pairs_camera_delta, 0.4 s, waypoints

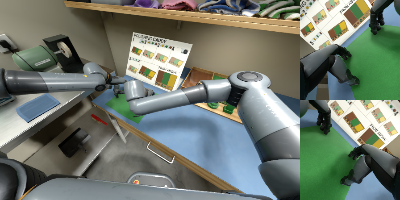R -33 14 591, 0 66 75, 39 -70 60, 78, tips 17 0 124, 28 94 125, 6 95 125, -17 94 121. L -177 -51 650, 2 66 75, -63 59 -51, 78, tips 17 0 124, 28 -94 125, 6 -94 125, -17 -94 121. Base. Head 5 49. Camera 1298, 0 -66 -75

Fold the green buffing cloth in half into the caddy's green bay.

R: position x=+0 y=+4 z=+5 grip=-1 thumb thumb_x=+0 thumb_y=+0 thumb_z=-1 index index_x=+0 index_y=+0 index_z=+0 middle middle_x=+0 middle_y=+0 middle_z=+0 ring ring_x=+0 ring_y=-1 ring_z=+0 | L: position x=+0 y=+3 z=+4 grip=-1 thumb thumb_x=+0 thumb_y=+0 thumb_z=+0 index index_x=+0 index_y=+0 index_z=+0 middle middle_x=+0 middle_y=-1 middle_z=+0 ring ring_x=+0 ring_y=+0 ring_z=+0 | base forward=+0 left=+0 turn_left=+0.0
